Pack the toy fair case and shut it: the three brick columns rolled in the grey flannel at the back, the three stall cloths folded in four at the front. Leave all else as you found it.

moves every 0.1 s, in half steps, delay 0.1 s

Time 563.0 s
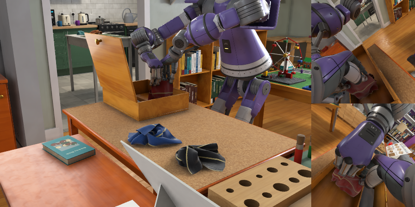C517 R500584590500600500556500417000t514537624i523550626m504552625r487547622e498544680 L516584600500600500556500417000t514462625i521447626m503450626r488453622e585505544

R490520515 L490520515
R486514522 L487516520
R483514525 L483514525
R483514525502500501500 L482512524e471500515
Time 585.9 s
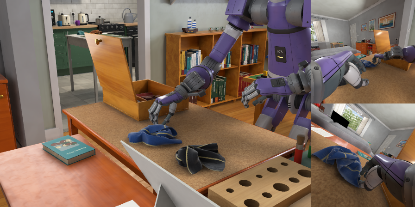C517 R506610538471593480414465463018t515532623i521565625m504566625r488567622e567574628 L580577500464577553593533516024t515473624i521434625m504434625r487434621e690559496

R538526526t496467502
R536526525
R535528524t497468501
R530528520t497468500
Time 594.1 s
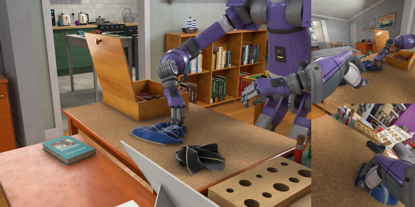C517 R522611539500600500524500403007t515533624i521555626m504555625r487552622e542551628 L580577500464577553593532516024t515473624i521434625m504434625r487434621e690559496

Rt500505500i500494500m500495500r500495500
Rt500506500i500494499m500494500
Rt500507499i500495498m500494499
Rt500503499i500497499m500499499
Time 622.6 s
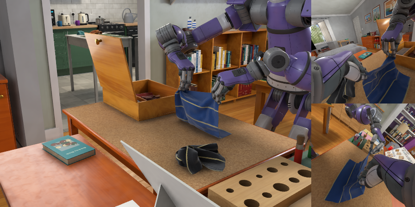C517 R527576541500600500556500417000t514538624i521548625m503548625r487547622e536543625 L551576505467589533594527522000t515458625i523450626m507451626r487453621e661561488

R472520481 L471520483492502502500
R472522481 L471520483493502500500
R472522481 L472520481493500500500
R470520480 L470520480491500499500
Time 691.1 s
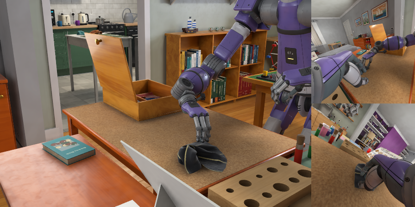C517 R540610499511591459525458413016t515531624i521563625m504563626r488563621e565567599 L600571488474588539596527504017t515469624i521437625m504437625r487436622e704509465

R493502532
R492504533t500495501
R492504533
R494504534
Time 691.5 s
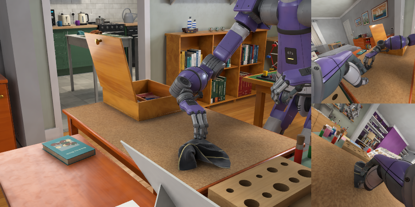C517 R539610505511591459525458413017t516531624i521563625m504563626r488563621e565567605 L600571488474588539596527504017t515469624i521437625m504437625r487436622e704509465

R492504533
R492504533
R493504532
R495504525
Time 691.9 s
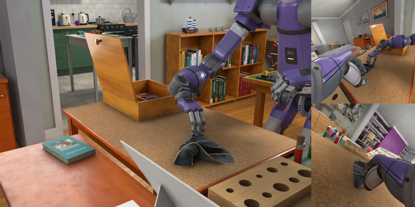C517 R537610511511591459525458413016t515532624i521563625m504563626r488563621e565568610 L600571488474588539596527504017t515469624i521437625m504437625r487436622e704509465

R497502519
R498504511
R498504506t499494501
hold
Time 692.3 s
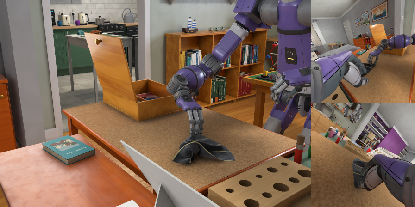C517 R537610514511591459525458413016t515531624i521563625m504563626r488563621e565568612 L600571488474588539596527504017t515469624i521437625m504437625r487436622e704509465

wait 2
R500496500
R500488500
Rt499495501
Rt500501500
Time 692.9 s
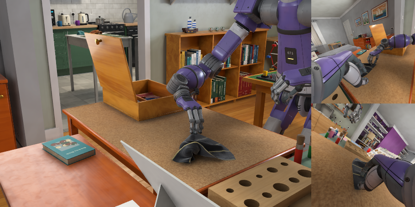C517 R537608514511591460525458413021t514526625i521563625m504563626r488563621e565568612 L600571488474588539596527504017t515469624i521437625m504437625r487436622e704509464

Rt501504499
R500500500498500499500t501505499
hold
hold
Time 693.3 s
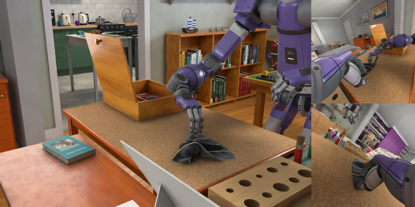C517 R537608514512590459525457413018t515530624i521563625m504563626r488563621e565568612 L600571488474588539596527504017t515469624i521437625m504437625r487436622e704509464

R500498500t500497500i500503500m500503500r500504500 L494502498497506501500t500503500i500497500m500497500r500497500
Rt500493500i500507500m500507500r500508500 L487506494494512501500t500508500i500493500m500492500r500493500
R500496500 L478508490489518502500m500493500
R500494500 L473512486486524503500t500505500
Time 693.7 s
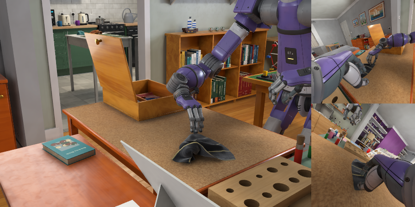C517 R537608514512590459525457413028t515525624i521568625m504569626r488569621e565568613 L597572487476590537596527496028t515475624i521432625m504431625r487431622e703516465

L470512484484526502500
R500496500 L468512486484528502500
R500496500 L470512487484528502500
R500494500 L470512487486526503500
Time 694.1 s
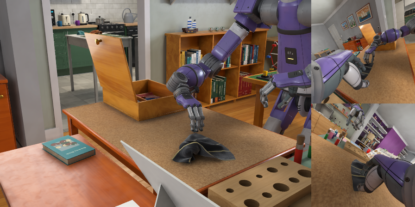C517 R537607514512590459525457413031t515524624i521570625m504570626r488571622e565568613 L591574484482593531593527474031t515477624i521430625m504430625r487430622e695532465

R500494500 L470512487486526503500
R500494500 L470512487484526502500
R500496500 L470510487484528502500
R500496500 L472510488484528502500
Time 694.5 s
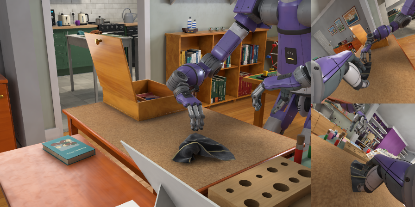C517 R537605514512590459525457413031t515524624i521570625m504570626r488571622e565567613 L585577481486596525585525454031t515477624i521430625m504430625r487430622e684539465

R500496500502498501500 L470512487484528502500
R500494500503496502500 L470514487486526503500
R501494498506494502500 L469516489487526501500
R502494497509492504500 L468518490488528499500
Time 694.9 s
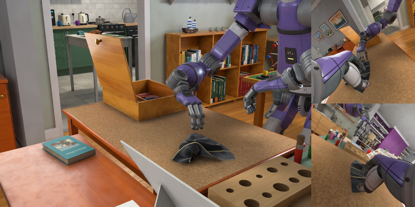C517 R537604514512591461527460413031t515524624i521570625m504570626r488571622e563566613 L579580478489598518574520436031t515477624i521430625m504430625r487430622e672543465

R503494495513488506500 L466520494489530498500
R505494496516486508500 L465522495489528498500
R505492496516486508500 L465522495489528498500
R505492496518486510500 L465522495491530499500
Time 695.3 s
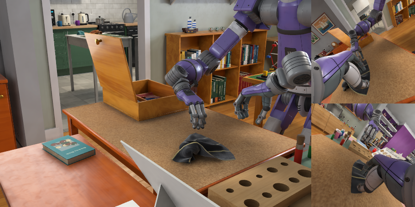C517 R538603513510595472537470412031t515524624i521570625m504570626r488571622e559563609 L572584477493599513559514421031t515477624i521430625m504430625r487430622e658545466

R505492496519484508500 L465522495491530499500
R503492495519484508500 L465522495489530498500
R503492495516486508500 L465522495489530498500
R505494496516486508500 L465522495489530498500
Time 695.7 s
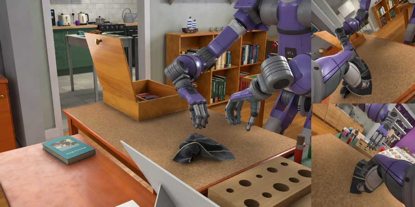C517 R538602513506599485548484414031t515524624i521570625m504570626r488571622e556559604 L565589475497600507540508409031t515477624i521430625m504430625r487429622e642544469

R505494496518484510500 L465522495489528498500
R506494494518484510500 L466522496489528498500
R505498496514488507500 L472524495492524497500
R504502498511492505500 L479526498494518498500
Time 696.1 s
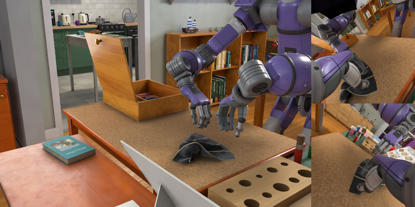C517 R539601513501600497557497418031t515524624i521570625m504570626r488571622e553555598 L559594474500600502522502402031t515477624i521430625m504430625r487429622e628540474

R501504498506494502500 L487528498496510499500
R501508498 L494530498
R500512500 L498534499
R501512498 L500534500
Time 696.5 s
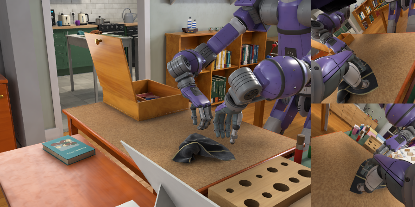C517 R540602513500600500559500420031t515524624i521570625m504570626r488571622e553554596 L557600474500600500517500402031t515477624i521430625m504430625r487429622e622539478

R500510500 L500528500
R500508500 L500518500
L500510500
hold
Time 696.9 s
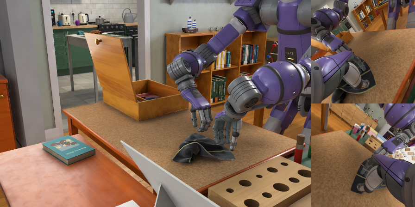C517 R540604513500600500559500419031t515524624i521570625m504570626r488571622e554555596 L557604474500600500517500402031t515477624i521430625m504430625r487429622e621540479

hold
hold
R500506500 L500506500500502500500
R500514500 L500512500
R500520500 L500518500
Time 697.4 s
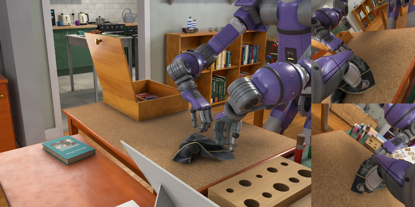C517 R540605513500600500559500420031t515524624i521570625m504570626r488571622e554555596 L557606474500600500516500401031t515477624i521430625m504430625r487429622e620540480

R500522500 L500520500
R500522500502502501500 L500520500
R500518500 L500518500
R500514500500500500500 L500514500
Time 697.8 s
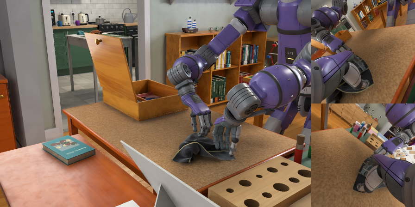C517 R540610513500600501559501419031t515524624i521570625m504570626r488571622e555556595 L557610474500600500516500401031t515477624i521430625m504430625r487429622e618540482

R500510500 L500510500
hold
L500502500
hold
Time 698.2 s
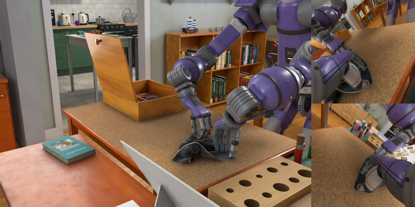C517 R540611513500600500559500419031t515524624i521570625m504570626r488571622e556556595 L557611474500600500516500401031t515477624i521430625m504430625r487429622e617540483

hold
R500502500 L500502500
R500504500 L500504500
R500506500 L500506500
R500506500 L500508500
Li500499500
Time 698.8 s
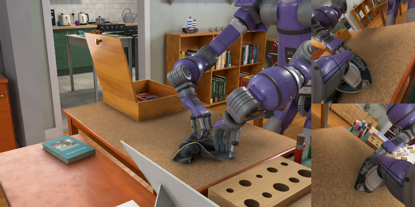C517 R540611512500600500559500419031t515523624i521570625m504570625r488571622e556556595 L557611474500600500517500401031t515477624i521431625m504430625r487429622e616540484

Ri500501500m500501500
R500508500
L500506500
R500506500i500501501
Li499498501
hold
Lm499499500
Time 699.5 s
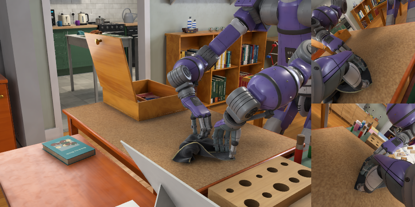C517 R540611512500600500559500419032t515523624i521569626m504570625r488571622e556556595 L557611474500600500516500401032t515477624i521431625m504430625r487429622e616540484

Ri501502500
Rt500505500i500495500m500495500r500495500 Lt500495500i500504500m500505500r500506500
Li500505500m500505500
Rt500505500m500495500 Lr500506500
R499506502t500505500i500494500m500495500r500495500 L501506498t500496500i500505500m500505500r500506500
Rt500504500i500494500m500495500r500495500 Lt500496500i500505500m500505500r500506500
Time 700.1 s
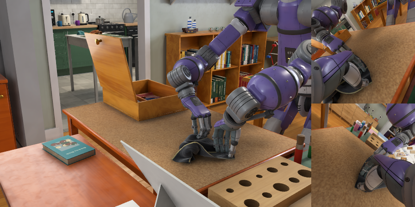C517 R540611512500600500559500419023t515527624i521565626m504565625r488566621e556556595 L557611474500600500516500401023t515472624i521434625m504434625r487436622e616540484

Rt500504500i500494500m500495500r500495500 Lt500496500i500505500m500505500r500506500
Rt500504500i500493499m500495500r500495500 Lt500496500i500506500m500505500r500506499
Rt500505500m500495500r500495500 Lt500496500i500502499m500505500r500506500
Rt500505500i500497499m500495500r500495500 Lt500496500m500505500r500506500
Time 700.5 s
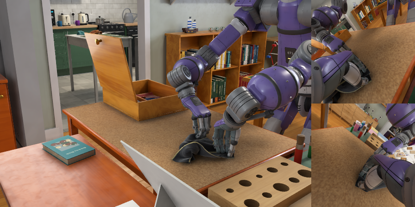C517 R540611512500600500559500419013t515532624i521561626m504559626r488560622e556556595 L557611475500600501516501401014t515468624i521437626m504441625r487443622e616540484

Rt500505500m500494500r500495500 Lt500496500m500505500r500505500
Rt500505499m500494499r500495500 Lt500496500m500505500r500506500
Rt500506499m500494499r500495500 Lt500495500i500501500m500505500r500505500
Rm500494499r500495500 Lt500495500m500506500
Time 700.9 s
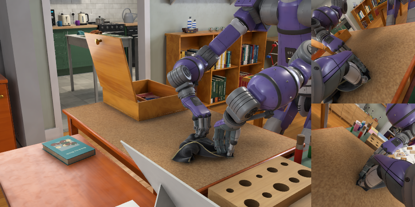C517 R540611512500600500559500419006t515536625i521561626m504554626r488553622e556556595 L557611474500600500516501401007t515463624i521436625m504447626r487450622e616540484

Rt500505500m500494499r500495500 Lt500495500m500506500
R498508503t500505500m500494499r500496500 Lt500494500m500503500
Rt500506499m500499499 L502508497t500493500m501501499
Rt501508497i500494498m500496498r500500499 Lt500493499m501500499
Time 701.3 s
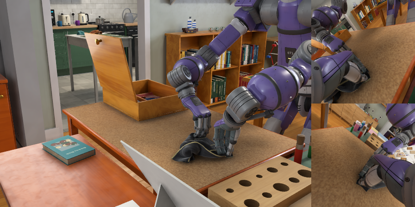C517 R540611512500600499559500419004t515538625i521561626m504551627r488548622e556556595 L557611474499600500516500401002t515460625i521436626m503449626r487453622e616540484

Rt502519493i499488496m501493496 Lt500492497i500503499m501505498r500498500
Rt503528488i499482494m501489495 Lt501483493i500511497m501510496
R499506502t503529487i499484494m501489495 L503506499t502472488i500516495m501513495r500499500
Rr500500501 Lt503469486i499516495m501514494
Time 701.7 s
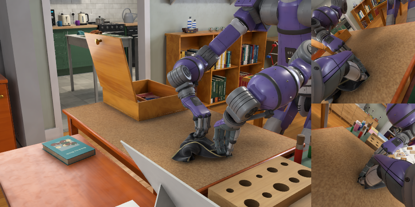C517 R540611512500600499559500419000t516542624i521557625m503551625r488548621e556556595 L556611474499600500516500401000t516457625i521440625m504448626r487451622e616540484

Rm502490495r500499501 Lr500501500
R498508503
Rm502490495
R498508503
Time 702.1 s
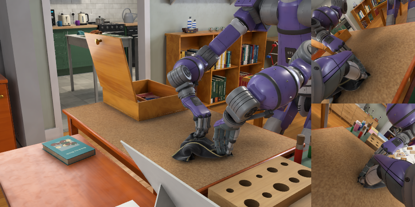C517 R540611512500600499559500419000t517543624i521557625m504551626r488548622e556556595 L556611474499600500516500401000t517455625i520441625m504449627r487452622e616540484

hold
Rt502526487
hold
R498506503
hold
hold
R498508503
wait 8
R498504503 L504504498
R498498503 L504500498
